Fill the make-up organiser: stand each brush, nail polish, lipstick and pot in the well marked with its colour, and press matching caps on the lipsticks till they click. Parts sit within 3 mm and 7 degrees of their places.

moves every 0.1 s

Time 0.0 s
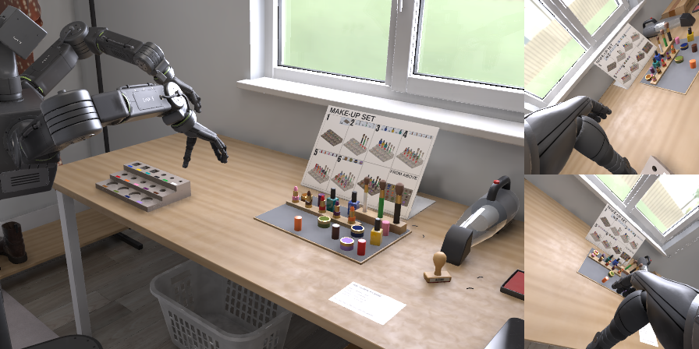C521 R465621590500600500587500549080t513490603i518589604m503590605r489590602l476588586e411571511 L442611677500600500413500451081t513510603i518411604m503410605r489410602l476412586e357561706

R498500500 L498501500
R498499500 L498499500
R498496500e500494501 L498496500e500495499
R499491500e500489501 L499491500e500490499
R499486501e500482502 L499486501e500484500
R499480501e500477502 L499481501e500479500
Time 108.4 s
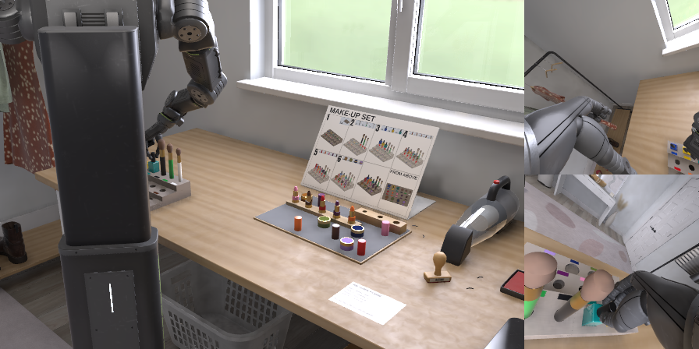C521 R409658709499600501405500470008t513528605i520549605m505548605r491536547l482535543e461585655 L382539710500600500512500401081t513510603i518411604m503410605r489410602l476412586e319488639

R500504496
R500504496
R501504496
R501504496
hold
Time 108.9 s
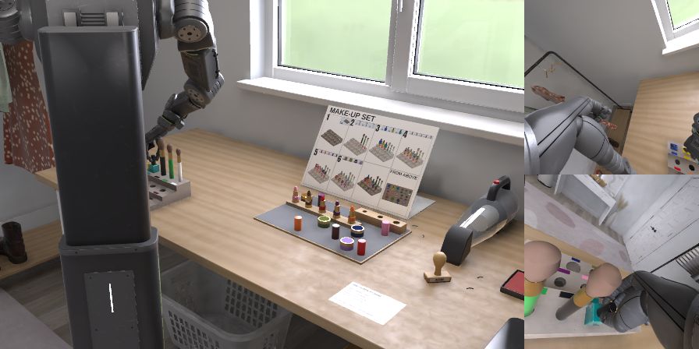C521 R409661709499600501405500470008t513528605i520549605m505548605r491536547l482535543e458585656 L382539710500600500512500401081t513510603i518411604m503410605r489410602l476412586e319488639

R500500495
R500499495
hold
hold
hold
Rt500508497i499496498m500496498
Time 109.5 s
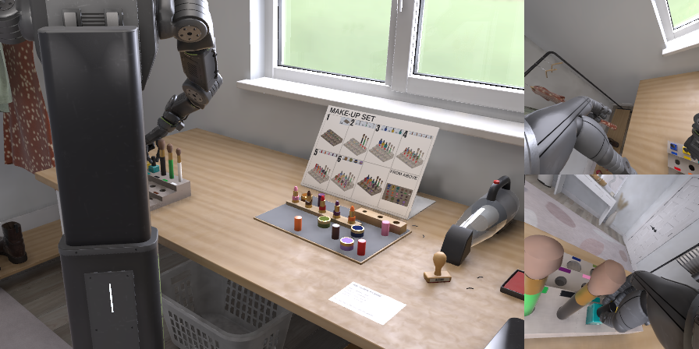C521 R409662709499600501405500470008t513528605i520549605m505548605r491536547l482535543e457585656 L382539710500600500512500401081t513510603i518411604m503410605r489410602l476412586e319488639

R500498495t500503499i500499499m500499499
Rt500499500i500501500m500501500
Rt500499500i500501500m500501500
Rt500498500i500502500m500502500
R501498496t500498500i500502500m500502500
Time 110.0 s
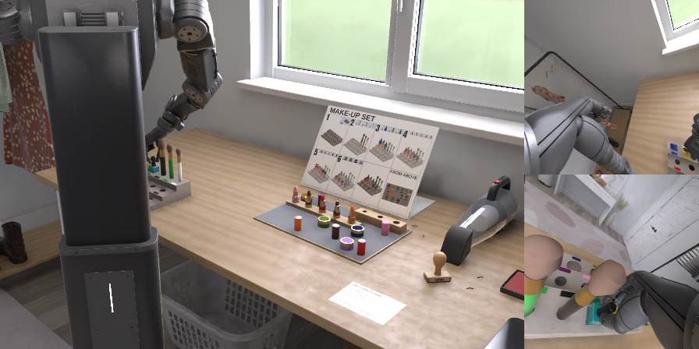C521 R409662709499600501405500470011t513526605i521550605m505550606r491536547l482535543e457585656 L382539710500600500512500401081t513510603i518411604m503410605r489410602l476412586e319488639

Rt500495500i500506500m500507500r500499501l500500501
Rt500493500i500508500m500509500r500500503
Rr500499504l500498504
Rt500497500i499504500l501497504
R501495495i499501500r500498504l501499504
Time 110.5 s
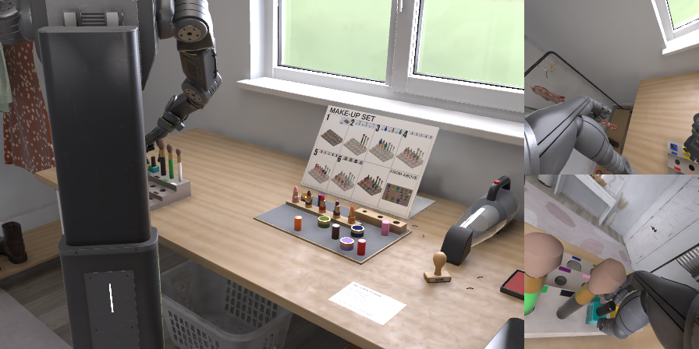C521 R409662709499600501405500470027t513519605i520559605m505559605r491535551l482533546e457585656 L382539710500600500512500401081t513510603i518411604m503410605r489410602l476412586e319488639

R501486496r500499504l501500503
R501475496500501500500t500501500r500499503
R506461499500504500500
R514452502500509500500r500500501l500500501e539491503
R528450504500515500500
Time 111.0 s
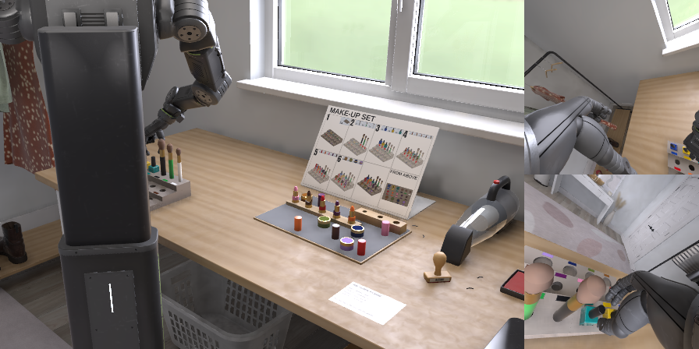C521 R410653709499600501404500473027t513520605i520559605m505560605r491534555l482533549e466585655 L381539710500600500512500401081t513510603i518411604m503410605r489410602l476412586e319488639

R540453504500520500500
R550461501499524500500
R555469497499526500500
R556477493499526500500
R555483490499526500500
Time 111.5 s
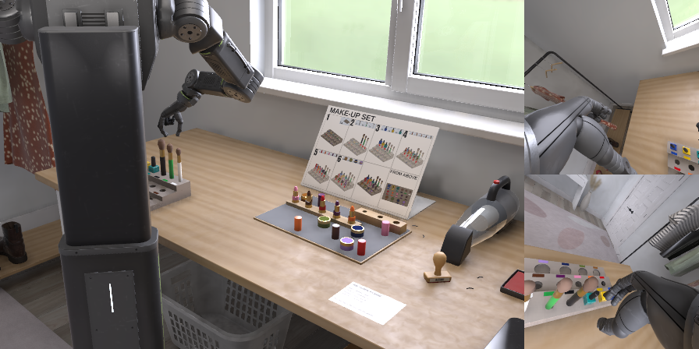C521 R426639711500600501400500499027t513520605i520559605m505560605r491534555l482533550e490582648 L382539710500600500512500401081t513510603i518411604m503410605r489410602l476412586e319488639

R554488487499526500500
R552491485500526500500
R551494484500526500500
R549496482500526499500
R547498481499526499500e535480472
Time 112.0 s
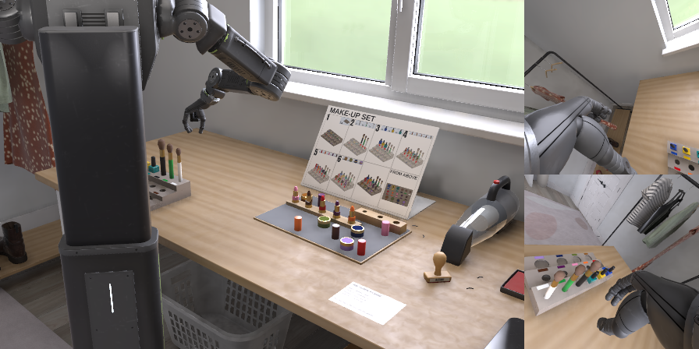C521 R447634706500600501406499533027t513520605i520559605m505560605r491534555l482533550e509577634 L382539710500600500512500401081t513510603i518411604m503410605r489410602l476412586e319488639

R546499480499526499500e532478473
R544499480500526500500
R544500479500526500500
R543502478500526500500
R542503477500526500500
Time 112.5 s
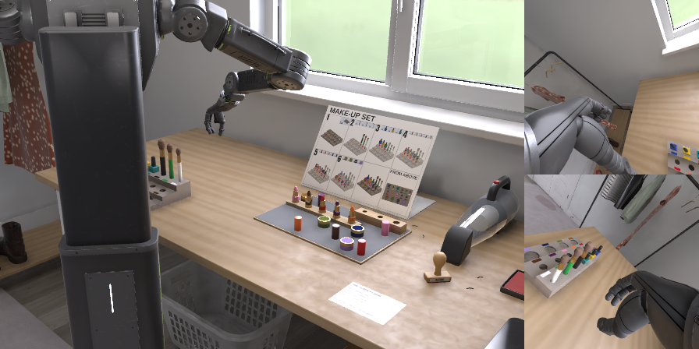C521 R467634698500600501425499567027t513520605i520559605m505560605r491534555l482533550e522567622 L382539710500600500512500401081t513510603i518411604m503410605r489410602l476412586e318488639

R541504476499526499500
R541504475499526499500
R541505474499526499500
R541505473499526500500
R541506471500526500500
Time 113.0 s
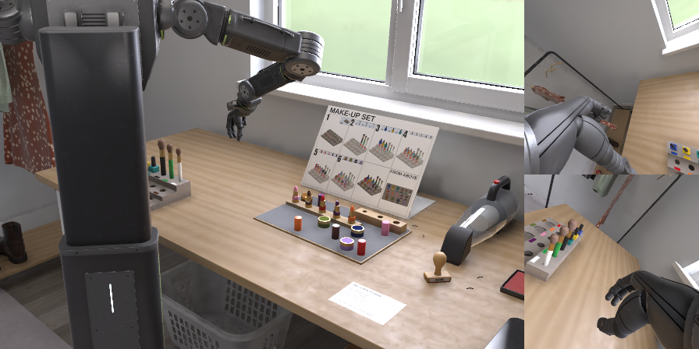C521 R484636690500600500453500588027t513520605i520559605m505560605r491534555l482533550e529555612 L382539710500600500512500401081t513510603i518411604m503410605r489410602l476412586e318488639

R541506470500526500500
R541507470500526499500e506483485
R540508470500526500500e504492480
R541511469500526500500e502501474
R543513468500527500500e500508468
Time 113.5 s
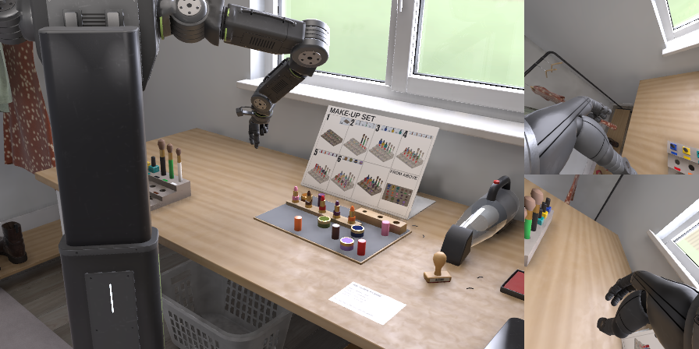C521 R498639682500600500482500598027t513520605i520559605m505560605r491534555l482533550e531549604 L382539710500600500512500401081t513510603i518411604m503410605r489410602l476412586e318488639

R545515468500527500500e497514468
R546518468500527499500e495517469
R548522467500527499500
R548528467500527499500
R546535469500526500500
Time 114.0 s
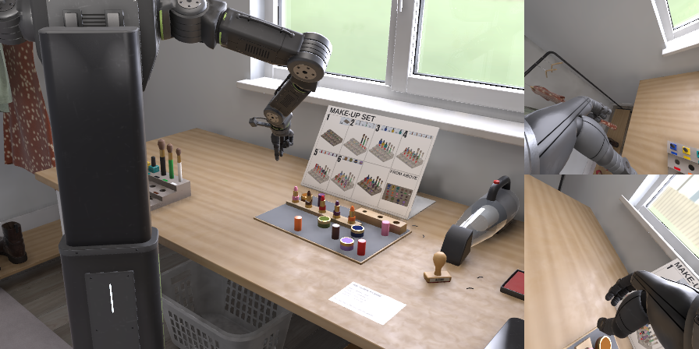C521 R518646670500600500520500598027t513520605i520559605m505560605r491534555l482533550e529556587 L382539710500600500512500401081t513510603i518411604m503410605r489410602l476412586e318488639

R541542471500523500500
R529544478500518500500
R518541484500513500500
R507530491
hold
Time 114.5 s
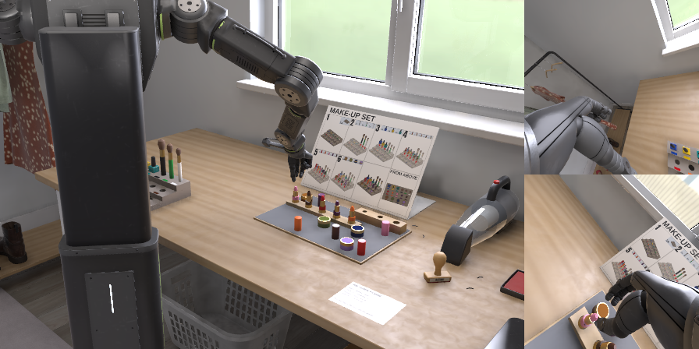C521 R531660663500600500542500591027t513520605i520559605m505560605r491534555l482533550e522569581 L382539710500600500512500401081t513510603i518411604m503410605r489410602l476412586e318488639

hold
hold
hold
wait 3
R496500498
hold
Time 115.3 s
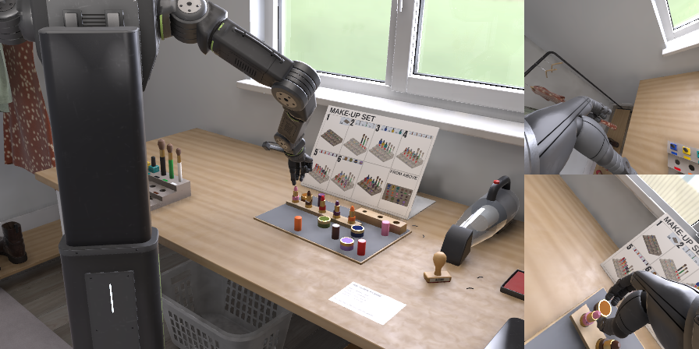C521 R531663663500600500543500590027t513520605i520559605m505560605r491534555l482533550e521571581 L382539710500600500512500401081t513510603i518411604m503410605r489410602l476412586e318488639

hold
hold
R497511497
R497521497499500500500
R496529497
R495528497
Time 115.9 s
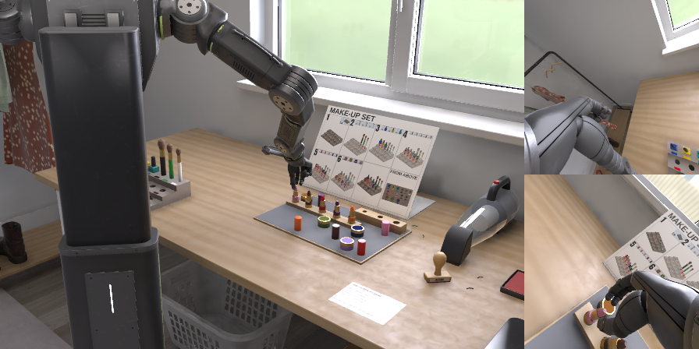C521 R531666663500600500543500590027t513520605i520559605m505560605r491534555l482533550e519574582 L382539710500600500512500401081t513510603i518411604m503410605r489410602l476412586e318488639

R495520498
hold
R497504498
hold
hold
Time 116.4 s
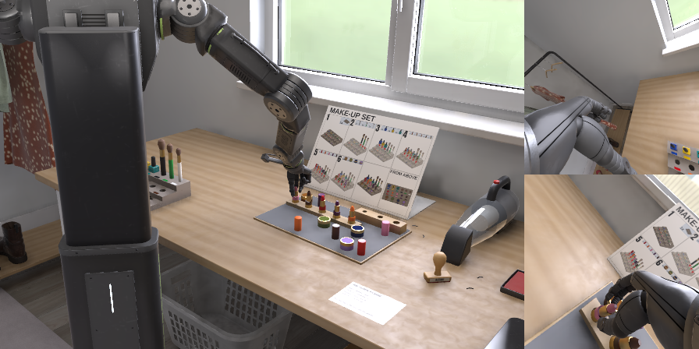C521 R530672663500600499543500590027t513520605i520559605m505560605r491534555l482533550e517578583 L382539710500600500512500401081t513510603i518411604m503410605r489410602l476412586e319488639

hold
R498501498t500505500i500496500m500495500
R498502498
Rt500505500i500496500m500494500
Rt500504500i500496500m500494500
Rt500504500i500496500m500494500
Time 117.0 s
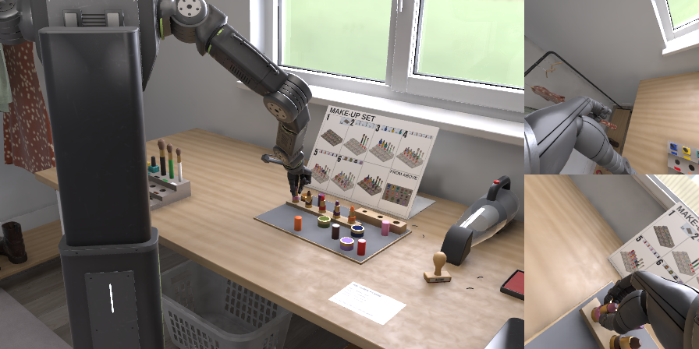C521 R530673663500600499543501590016t513525605i520555605m505553606r491534555l482533550e516578583 L382539710500600500512500401081t513510603i518411604m503410605r489410602l476412586e319488639

Rt500504500i500496500m500494500
Rt500505500i500495500m500494500
Rt499500500i500495500m500499499
Rt500500499i500497500
Rt500507498i500499499m500496498
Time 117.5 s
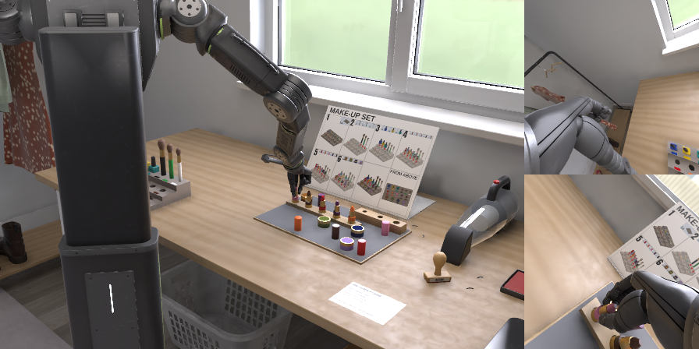C521 R530673663500600499543500590011t513525605i520549606m505549605r491534555l482533550e516578583 L382539710500600500512500401081t513510603i518411604m503410605r489410602l476412586e319488639

Rt501513497i499498499m500493498r500500498l500500498
Rt501511497m500495498
Ri499497499m500495498r500500497
Rl501500498
R498498498t500508498r500500498
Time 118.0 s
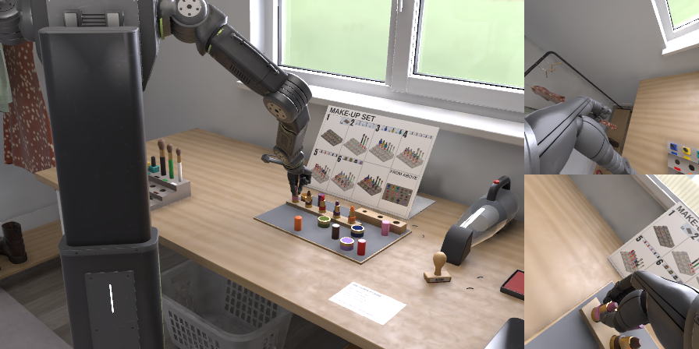C521 R530673663500600499543500590009t513528605i520551605m505548606r492534552l482533548e516578583 L382539710500600500512500401081t513510603i518411604m503410605r489410602l476412586e319488639

R498489497
R497477497r500500498l500500498
R491463497500499500500
R483453497500497500500e522464503
R468449496500495500500t500511497i499495499r500501498l500501499e521463502
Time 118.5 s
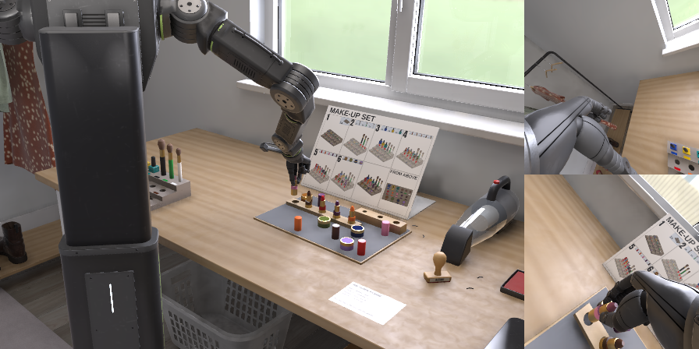C521 R529662662501600500542500591009t513528605i520550605m505548606r492534550l482533545e520572580 L382539710500600500512500401081t513510603i518411604m503410605r489410602l476412586e318488639

R453451495500493500500i499495498m500494497l500501499
R439458494500491501500t501512496i499494498r500501498l500501499
R431464494500490501500l500501499
R426472495500489501500r500501499l500501499
R424477496500488501500t500512496e501507514
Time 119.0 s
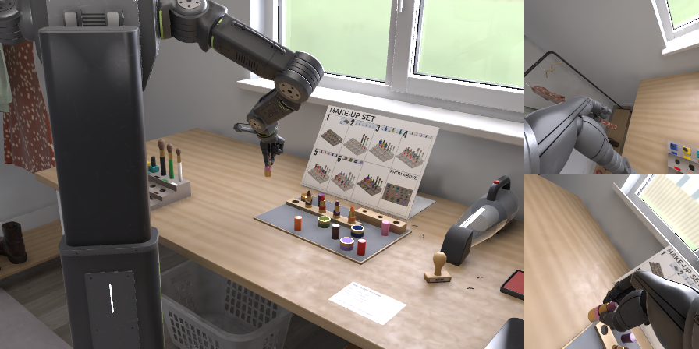C521 R506646661501600500532500595008t513528605i520550605m506548606r492535548l482535543e522564576 L381539710500600500512500401081t513510603i518411604m503410605r489410602l476412586e318488639

R423483497500487500500e499514519
R422487498500487500500e496520524
R421491500500487501500e491528526
R421493501500486501500
R420496503500485501500
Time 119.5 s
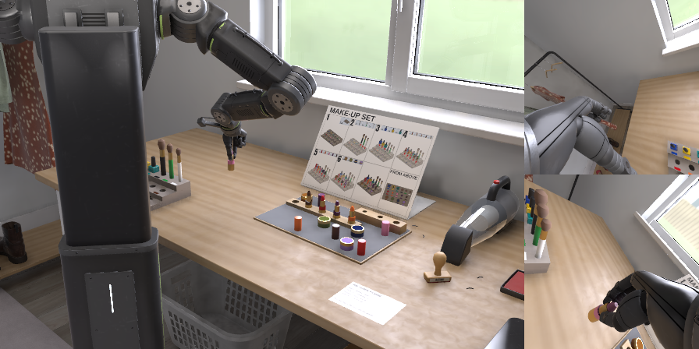C521 R477642662501600500516500599008t513528605i520550605m506548606r492536548l482535543e519573580 L382539710500600500512500401081t513510603i518411604m503410605r489410602l476412586e319488639

R420499505500485501500
R420502507500485501500
R420504509500485501500
R420507511500485501500
R421509514500485500500
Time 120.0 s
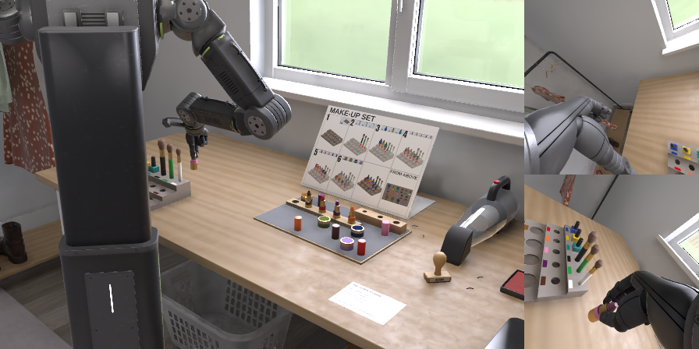C521 R447643665500600500497500600008t513528605i520550605m506548606r492536548l482535543e505592588 L382539710500600500512500401081t513510603i518411604m503410605r489410602l476412586e319488639

R422512516500486500500e453536541
R424514519500486500500
R426517523500487501500
R428520528500487501500
R432524533501488501500
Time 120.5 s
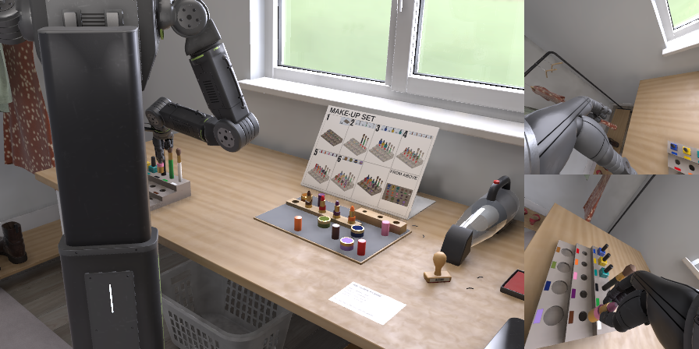C521 R419649674501600499480501598008t513528605i520550605m506548606r492536548l482535543e485604601 L382539710500600500512500401081t513510603i518411604m503410605r489410602l476412586e319488639

R438527537501488501500
R448530542501489501500
R459532545501491501500
R473531542501493501500
R484527536
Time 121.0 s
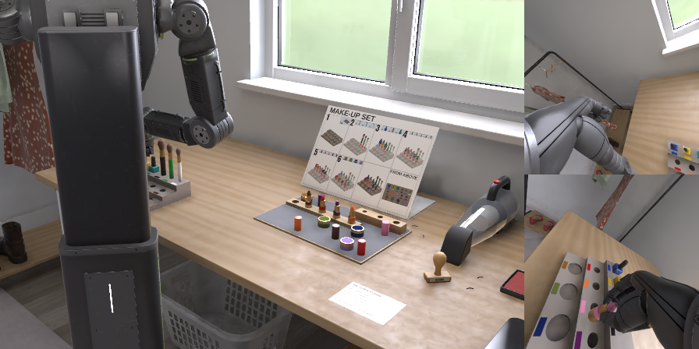C521 R402661690500600500468500595008t513528605i520550605m506548606r492536548l482535543e467607616 L381539710500600500512500401081t513510603i518411604m503410605r489410602l476412586e319488639

R492518523
R496510512500499500500
hold
Rt501510497i500495498m499495498r500501499
Rt500508498i500496499r500501500
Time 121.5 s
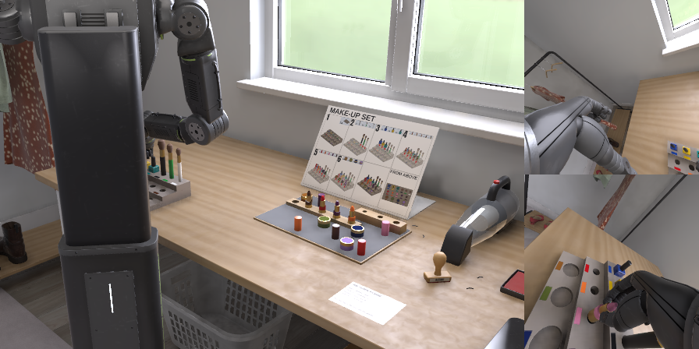C521 R401664695500600500467500594008t513528605i520550605m506548606r492536547l482535543e463606621 L382539710500600500512500401081t513510603i518411604m503410605r489410602l476412586e319488639

hold
Rm500496499r500500501
hold
R500501498
hold
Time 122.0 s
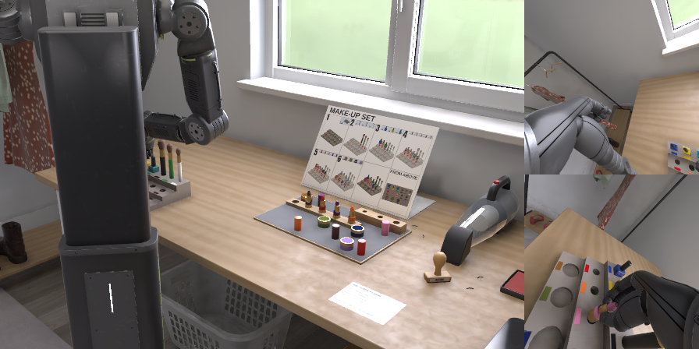C521 R401664695500600500467500594009t513528605i520550605m505548606r492536548l482535543e463606621 L382539710500600500512500401081t513510603i518411604m503410605r489410602l476412586e319488639

hold
R500501499501500500500
R500501499503500499500
R501502499
R500504498503500499500
R500505498
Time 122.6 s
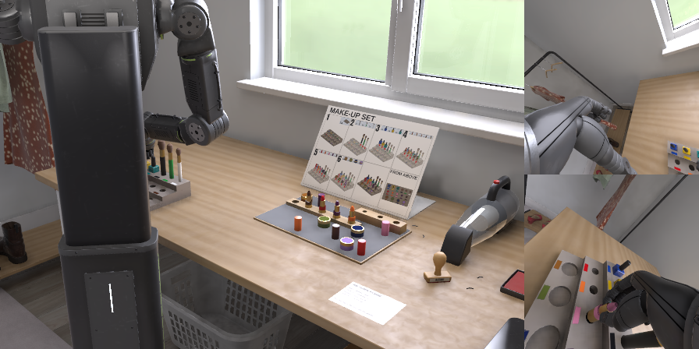C521 R402665695501600502467498594009t513528605i520550605m505548606r492536548l482535543e464606621 L382539710500600500512500401081t513510603i518411604m503410605r489410602l476412586e319488639

R499507498
R499507499
R499508498
R499508499
R499507498
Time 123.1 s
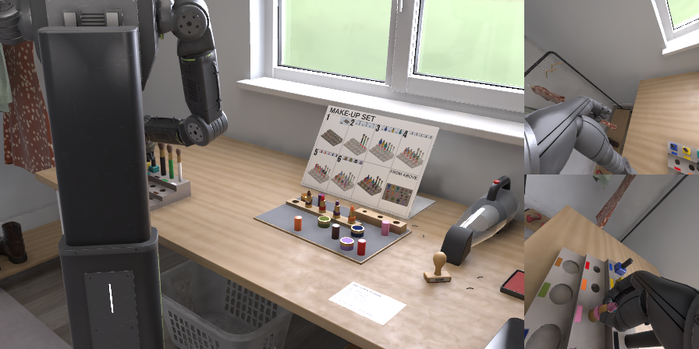C521 R402667695501600503467497594009t513528605i520550605m505548606r492536548l482535543e463607620 L382539710500600500512500401081t513510603i518411604m503410605r489410602l476412586e319488639

R499507498
R500508498t501509497i499496498l501499501
R499507498
hold
hold
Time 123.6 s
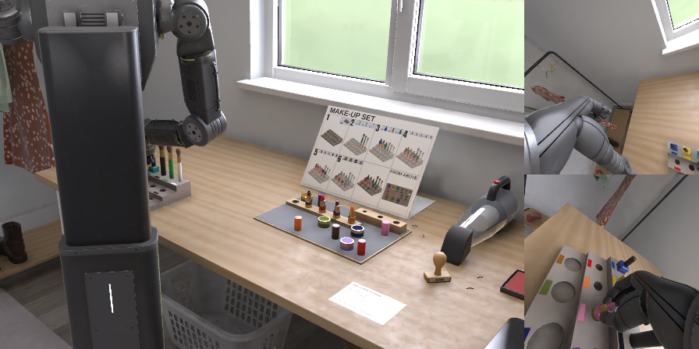C521 R402670695501600503467497594008t513528605i520550605m505548606r492536548l482534544e462607620 L382539710500600500512500401081t513510603i518411604m503410605r489410602l476412586e319488639

hold
hold
R500501499t500504499i499498499m500498499
R500502499t500500501i500499500m500499500
Rt500499500i500501500m500501500
Rt500499500i500502500m500502500
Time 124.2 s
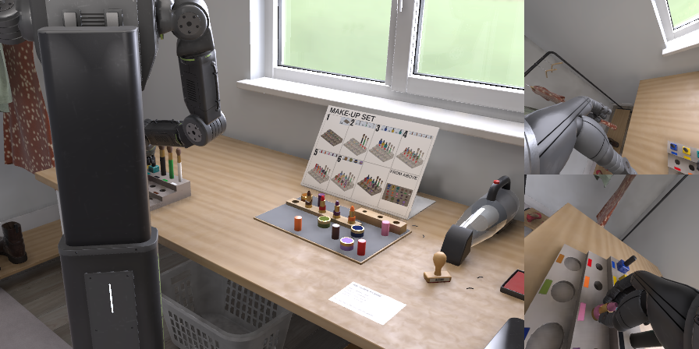C521 R402670695501600503467497594011t513526605i520551605m505549606r492536548l482534544e462607620 L382539710500600500512500401081t513510603i518411604m503410605r489410602l476412586e319488639

Rt500498499i500503500m500503500
R499501498t500497500i500503500m500503500
Rt500493499i500508500m500510499r500500501l500500501
Rt500494500i500506500r500498505l500500503
Ri500503500m500506499l500499502
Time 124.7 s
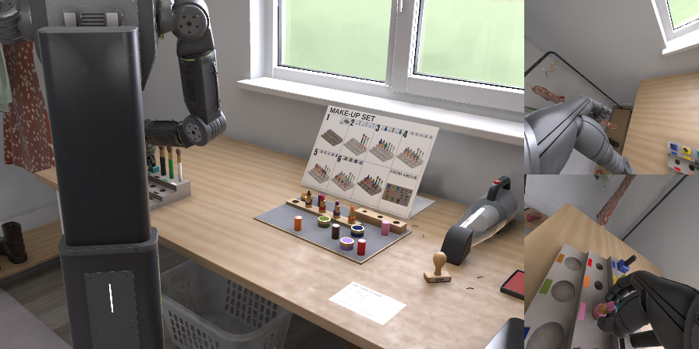C521 R402670695501600503467497594026t513520604i520559605m505559605r492535551l482534546e462607620 L382539710500600500512500401081t513510603i518411604m503410605r489410602l476412586e319488639

Rr500500503l501498503
R499499498r500500502l500499503
R499493498l500499502
R498484498e509496510
R498472498r500500501l500500501
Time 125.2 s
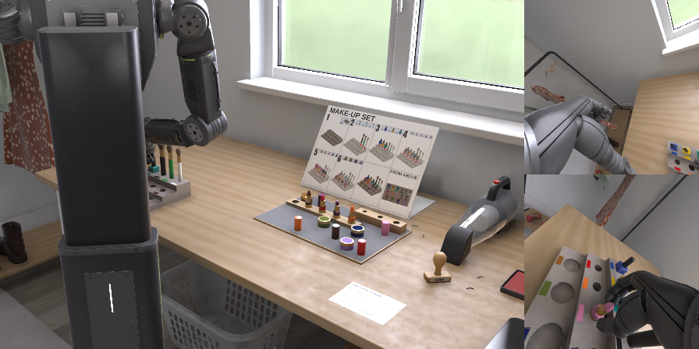C521 R402667695501600503467497594027t513519605i520559605m505560605r492534554l482532549e462607620 L382539710500600500512500401081t513510603i518411604m503410605r489410602l476412586e319488639

R498461499
R498449499r500499501
R499441499
R499439498
R501443497
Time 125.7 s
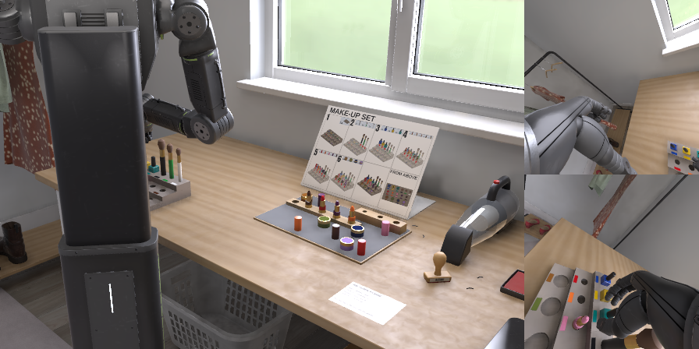C521 R402649695501600503467497594027t513519605i520559605m505560605r492534555l482533550e467606622 L382539710500600500512500401081t513510603i518411604m503410605r489410602l476412586e319488639

R508454495
R518465492
R535476488500501500500
R549483484500502500500e548490491
R561489481500503500500
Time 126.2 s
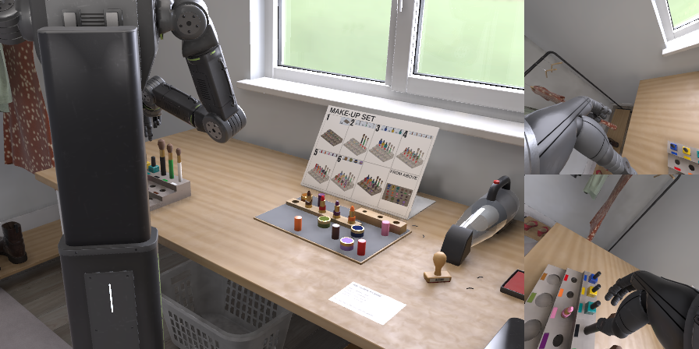C521 R413635692500600504468497595027t513519605i520559605m505560605r492533555l482533550e476604621 L381539710500600500512500401081t513510603i518411604m503410605r489410602l476412586e319488639

R568493479499504499500
R571498478499505499500
R572501477499506499500
R572504476499507499500
R572506476499507499500
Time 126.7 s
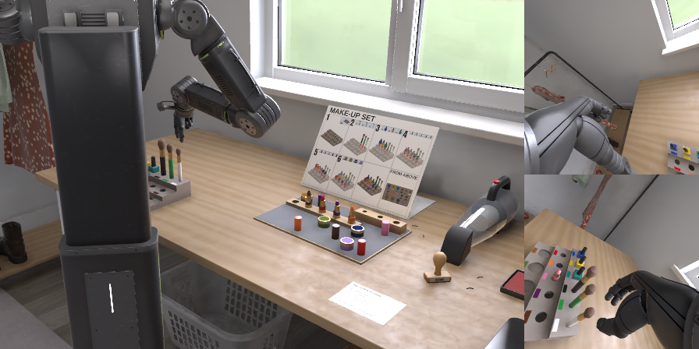C521 R438634685500600503474498597027t513519605i520559605m505560605r492533555l482533550e499597608 L382539710500600500512500401081t513510603i518411604m503410605r489410602l476412586e319488639

R573508476500507499500
R572510475500507500500
R572511475500507500500e548447474
R571512474499508500500e542445477
R570512474499508499500
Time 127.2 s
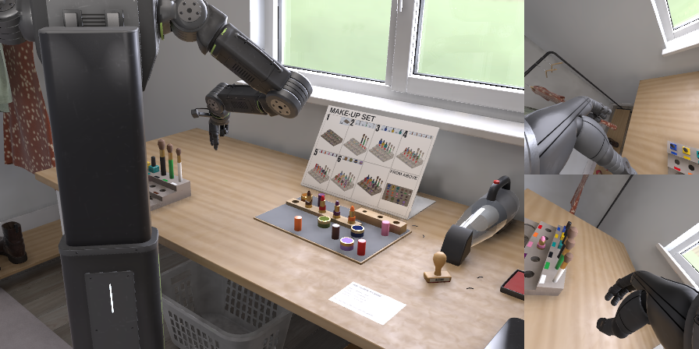C521 R469638675500600502485498599027t513519605i520559605m505560605r492533555l482533550e518579594 L382539710500600500512500401081t513510603i518411604m503410605r489410602l476412586e319488639

R569513473499508499500
R569514472500508499500
R569515471500508499500
R569516470500508499500
R569517469499508499500
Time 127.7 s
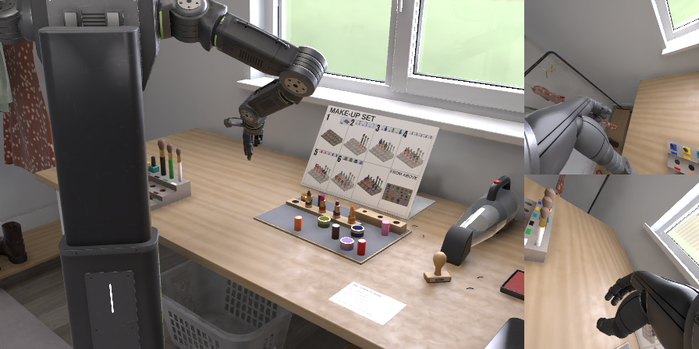C521 R496643665500600501495499600027t513519605i520559605m505560605r492533555l482533550e525562582 L382539710500600500512500401081t513510603i518411604m503410605r489410602l476412586e318488639

R569518468499509499500
R568518468499509500500
R568518467500508500500
R566517466500508500500e502490496
R562516467500507499500e500497497
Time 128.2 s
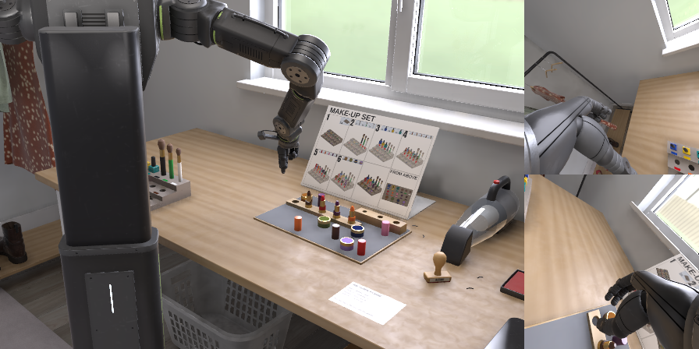C521 R520649654499600500505500600027t513519605i520559605m505560605r492533555l482533550e526554574 L382539710500600500512500401081t513510603i518411604m503410605r489410602l476412586e318488639

R556515468500506499500e500502501
R548514471500505500500e501502505
R542511474500505500500e500506505
R540510477500505499500e494517500
R537509479500505498500e486529494
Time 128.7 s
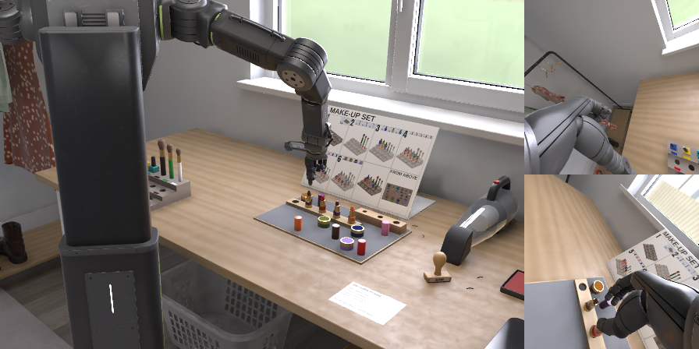C521 R542655643500600500513500599027t513519605i520559605m505560605r492533555l482533550e523556569 L382539710500600500512500401081t513510603i518411604m503410605r489410602l476412586e318488639

R540511476500504499500e478542492
R546513470500504500500e473550495
R551515464501504501500e477549507
R551516461
R545516463
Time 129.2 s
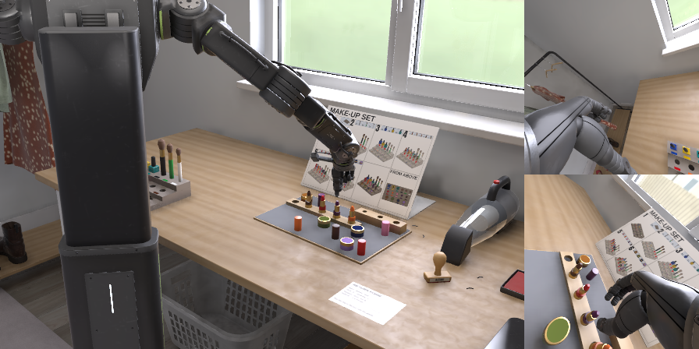C521 R559659633500600500518500598027t513519605i520559605m505560605r492533555l482533550e514571565 L382539710500600500512500401081t513510603i518411604m503410605r489410602l476412586e318488639

R536514468
R523510477
R512506486
hold
hold
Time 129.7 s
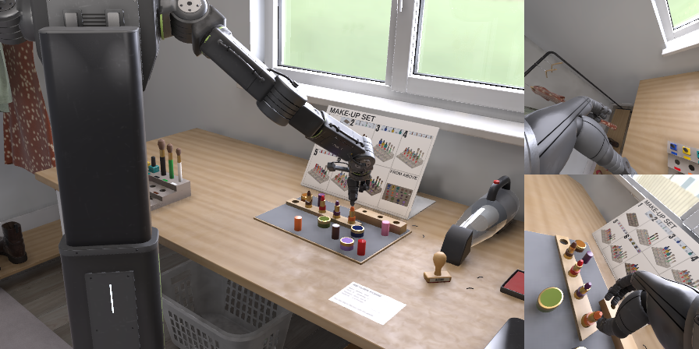C521 R570663624499600500518500598027t513519605i520559605m505560605r492533555l482533550e512577570 L382539710500600500512500401081t513510603i518411604m503410605r489410602l476412586e318488639

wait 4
R497499499
hold
R496498499
hold
hold
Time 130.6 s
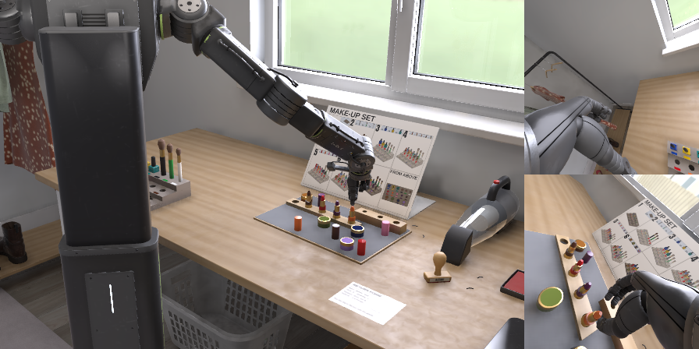C521 R570663624500600500518500598027t513519605i520559605m505560605r492533555l482533550e512577570 L382539710500600500512500401081t513510603i518411604m503410605r489410602l476412586e318488639

hold
R498510498
R497521498500501500500
R497528498
R496527499
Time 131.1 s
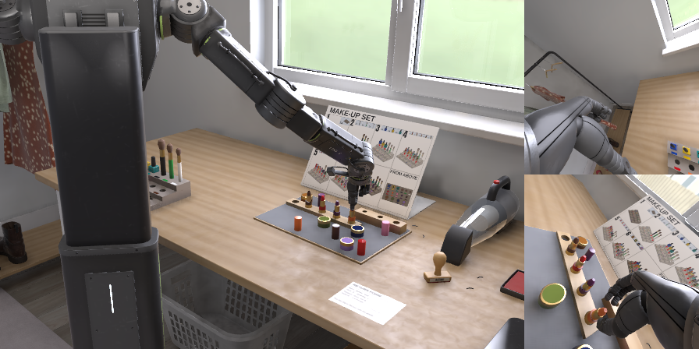C521 R570666624500600500519500598027t513519605i520559605m505560605r492533555l482533550e511580574 L382539710500600500512500401081t513510603i518411604m503410605r489410602l476412586e318488639

R496518499
R495510499
hold
hold
hold
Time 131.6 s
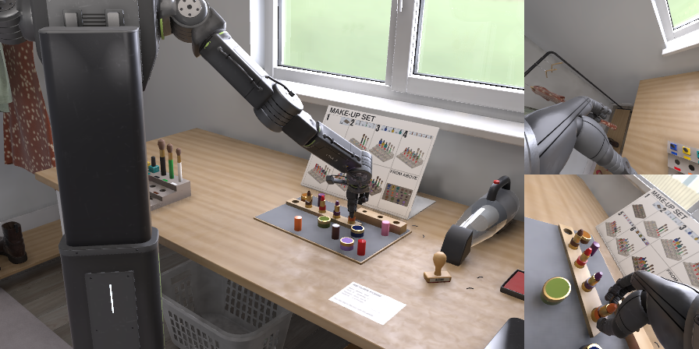C521 R570673624500600500519500598027t513519605i520559605m505560605r492533555l482533550e510584579 L382539710500600500512500401081t513510603i518411604m503410605r489410602l476412586e318488639

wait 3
R497498499
hold
R497498499
hold
hold
R497499500t500506500i500496500m500495500
R497500500
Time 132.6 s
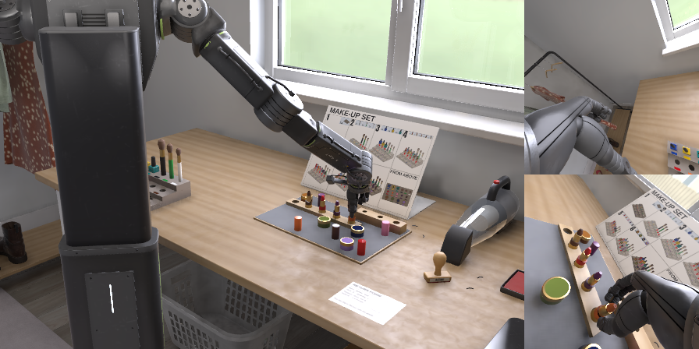C521 R570673624500600500519500598023t513522605i520557605m505557605r492533555l482533550e511584579 L382539710500600500512500401081t513510603i518411604m503410605r489410602l476412586e318488639

Rt499506500i500496500m500495500
Rt499505500i500496500m500495500
Rt500505500i500496500m500495500
Rt500505500i500496500m500495500
Rt500505500i500495500m500495500
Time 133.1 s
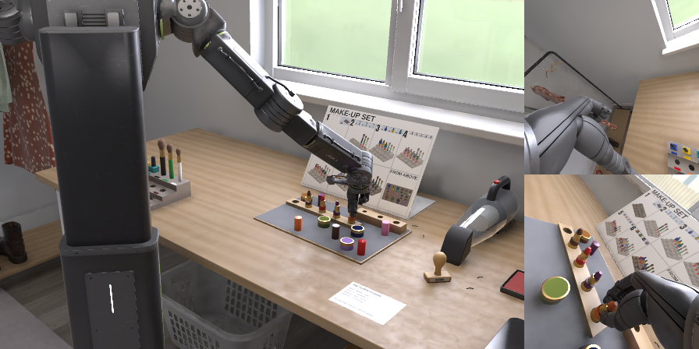C521 R570673624500600500519500598010t512528605i521552605m505550606r492533555l482533550e511584580 L382539710500600500512500401081t513510603i518411604m503410605r489410602l476412586e318488639

Rt500502499i499500500m500499500
Rt501507497i499498499m500498498
Rt501512496i499496499m500496498r500500498l501501498
Rt501512496i499495498m500495497
Ri499494498r500500497
